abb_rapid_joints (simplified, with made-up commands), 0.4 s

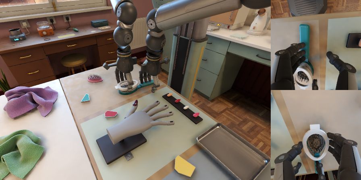R joints 98 -14 -119 73 -64 16 -81, 495 113 844, 1 -3 -100, -18 -98 3, 69, tips 0 -44 145, 23 38 146, 0 43 147, -23 40 147. L joints 92 46 -115 124 -62 -8 63, 393 172 829, -2 -14 -99, 19 97 -14, 60, tips 0 40 145, 23 -37 147, 0 -37 147, -23 -38 147. Torso joints 725. Base. Camera 792 620 1252, -45 -65 -61, -81 59 -3
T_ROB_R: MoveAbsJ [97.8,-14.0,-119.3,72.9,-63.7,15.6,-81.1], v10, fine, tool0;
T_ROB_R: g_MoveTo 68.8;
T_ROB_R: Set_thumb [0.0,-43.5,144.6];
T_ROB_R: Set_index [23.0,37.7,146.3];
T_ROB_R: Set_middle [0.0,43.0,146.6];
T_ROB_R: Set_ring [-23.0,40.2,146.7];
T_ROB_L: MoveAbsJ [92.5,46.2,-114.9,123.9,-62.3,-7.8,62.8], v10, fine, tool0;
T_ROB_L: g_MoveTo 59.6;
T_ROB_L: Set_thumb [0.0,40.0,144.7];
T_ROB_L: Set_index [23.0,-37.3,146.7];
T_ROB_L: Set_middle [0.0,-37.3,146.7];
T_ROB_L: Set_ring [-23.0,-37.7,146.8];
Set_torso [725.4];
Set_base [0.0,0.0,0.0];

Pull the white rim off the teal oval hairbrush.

T_ROB_R: MoveAbsJ [98.6,-13.8,-118.8,73.1,-64.1,16.3,-81.2], v10, fine, tool0;
T_ROB_R: g_MoveTo 54.4;
T_ROB_R: Set_thumb [0.0,-0.2,130.7];
T_ROB_R: Set_index [23.0,14.4,141.7];
T_ROB_R: Set_middle [0.0,14.1,141.6];
T_ROB_R: Set_ring [-23.0,14.4,142.1];
T_ROB_L: MoveAbsJ [91.6,43.6,-115.8,123.3,-63.5,-10.5,65.4], v30, fine, tool0;
T_ROB_L: g_MoveTo 63.9;
T_ROB_L: Set_thumb [0.0,38.9,144.8];
T_ROB_L: Set_index [23.0,-42.3,148.6];
T_ROB_L: Set_middle [0.0,-42.3,148.7];
T_ROB_L: Set_ring [-23.0,-40.0,147.8];
Set_torso [724.3];
